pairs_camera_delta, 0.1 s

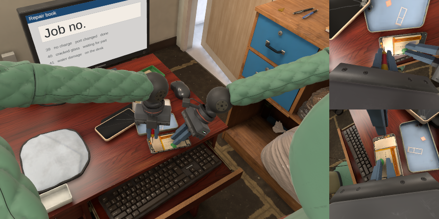R 39 104 1029, -67 64 36, -30 -69 66, 13. L -40 84 994, -4 71 70, 100 7 -2, 13. Base. Camera 824, 4 -70 -71

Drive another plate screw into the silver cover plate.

R: position x=+0 y=+4 z=+3 rotation rx=-0.1 ry=+0.4 rz=-0.4 grip=+1 | L: position x=-1 y=+3 z=+2 rotation rx=-0.2 ry=+9.3 rz=+9.5 grip=-13 | base forward=+0 left=+0 turn_left=+0.0
